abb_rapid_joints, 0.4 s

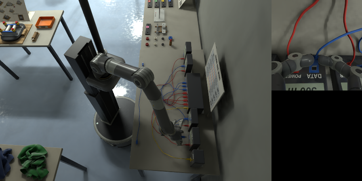R joints 8 66 -11 86 -95 -33 -6, 734 -99 54, 38 24 -89, -43 90 6, 7, tips 0 -18 159, 30 126 155, 0 13 161, -30 126 155. Torso joints 918. Base. Camera 731 -588 1507, -30 42 -86, 89 45 -8
MoveAbsJ [8.3,66.4,-11.0,85.6,-94.9,-33.4,-6.3], vmax, fine, tool0;
g_MoveTo 7.1;
Set_thumb [0.0,-17.7,158.7];
Set_index [30.3,126.3,155.2];
Set_middle [0.0,12.6,160.9];
Set_ring [-30.3,126.3,155.1];
Set_torso [917.9];
Set_base [0.0,0.0,0.0];

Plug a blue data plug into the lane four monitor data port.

MoveAbsJ [6.4,68.0,-12.2,81.7,-96.9,-34.3,-1.2], vmax, fine, tool0;
g_MoveTo 0.0;
Set_thumb [0.0,-7.7,152.6];
Set_index [30.3,126.4,155.2];
Set_middle [0.0,-3.3,151.7];
Set_base [0.1,0.0,0.0];
